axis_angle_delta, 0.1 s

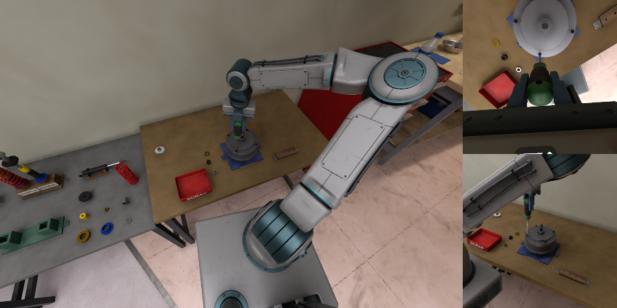R 470 2 270, 4 0 -100, -36 -93 -1, 31. Base. Head -12 55. Camera -7 135 796, 55 -12 -82, -22 -98 0

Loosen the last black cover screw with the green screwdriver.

position: 0.0 -0.2 -0.2; rotation: 0.00 0.00 1.00 23.4; gripper: 2.1
base: 0.0 0.0 0.0
head: 0.1 0.0
